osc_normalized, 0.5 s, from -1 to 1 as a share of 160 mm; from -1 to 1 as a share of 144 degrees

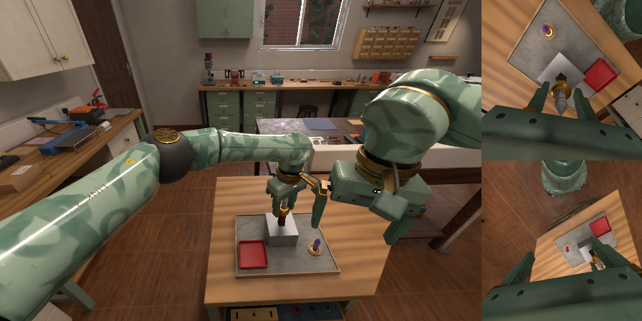R 406 -106 296, -1 0 -100, 0 100 0, 110. L 564 9 141, -1 -1 -100, -73 68 0, 47. Base. Camera 149 24 580, 80 23 -56, 28 -96 0

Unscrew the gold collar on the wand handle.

[0.000, 0.000, 0.000, 0.000, 0.000, 0.000, -1.00, 0.001, -0.002, 0.008, -0.003, -0.004, -0.446, 0.14, 0.000, 0.000, 0.000]
